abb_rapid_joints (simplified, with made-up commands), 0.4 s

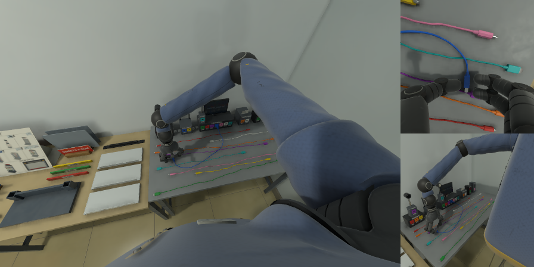R joints 88 10 -119 103 -62 -9 82, 616 69 811, 1 0 -100, -16 99 0, 22, tips 0 -23 158, 15 21 160, -15 22 160. Torso joints 810. Base. Head -12 50. Camera 133 -19 1621, 62 -13 -77, -21 -98 0
MoveAbsJ [87.5,10.3,-118.7,103.4,-62.3,-9.4,82.5], v10, fine, tool0;
g_MoveTo 22.2;
Set_thumb [0.0,-23.1,158.5];
Set_index [15.2,21.4,160.0];
Set_middle [-15.2,21.8,159.8];
Set_torso [810.1];
Set_base [0.0,0.0,0.0];
Set_head [-12.1,50.1];

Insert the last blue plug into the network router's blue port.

MoveAbsJ [86.3,8.8,-118.7,101.1,-62.2,-9.4,81.7], v50, fine, tool0;
Set_thumb [0.0,-23.6,159.0];
Set_index [15.2,21.4,160.3];
Set_middle [-15.2,22.0,159.8];
Set_base [-0.1,0.0,0.0];
